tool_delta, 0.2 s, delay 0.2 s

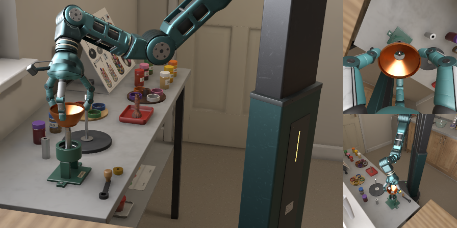R -265 565 1413, 0 100 0, 6 0 100, 90, tips 0 -54 152, 46 27 152, -45 26 152. Base. Camera 774, 1 38 93, 100 -4 0

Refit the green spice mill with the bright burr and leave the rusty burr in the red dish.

R499500561500499500485t500509499i480491497m520492497 B500500500
